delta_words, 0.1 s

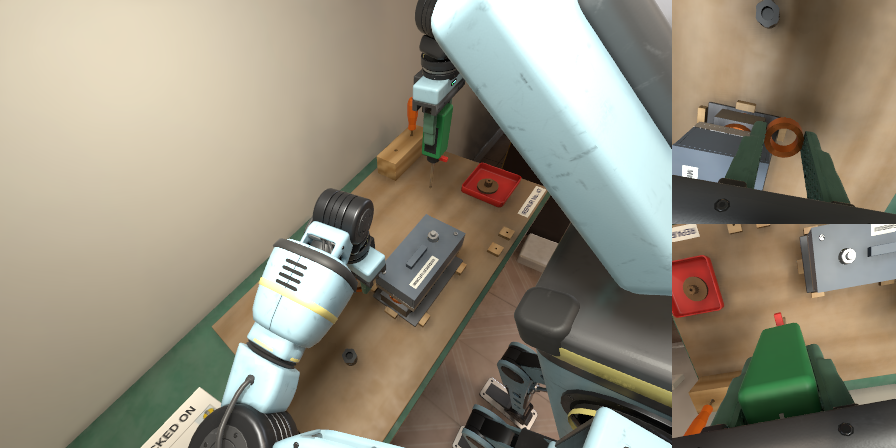R 136 398 525, 1 100 -1, -63 0 -78, 42. L -50 550 285, -1 100 0, -75 -1 67, 33. Base. Camera 706, -13 78 62, 99 17 0

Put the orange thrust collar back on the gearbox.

R left 11 down 8 away 50 cw 1 close 10 L right 43 up 16 away 26 tipaway 0 close 10 B500500500
